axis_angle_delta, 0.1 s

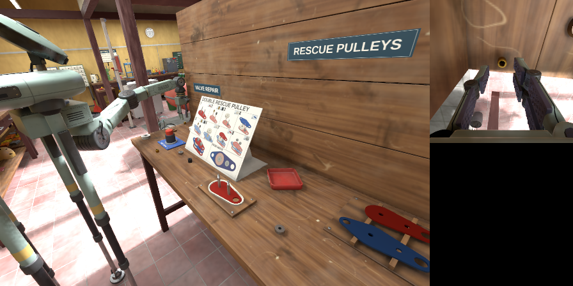R 885 85 64, 0 1 -100, -98 20 1, 39. Base. Camera -69 -945 467, 71 56 -42, 59 -80 -8

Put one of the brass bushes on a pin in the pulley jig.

position: 0.0 0.0 0.0; rotation: 0.27 -0.83 -0.49 0.1
base: 0.0 0.0 0.0
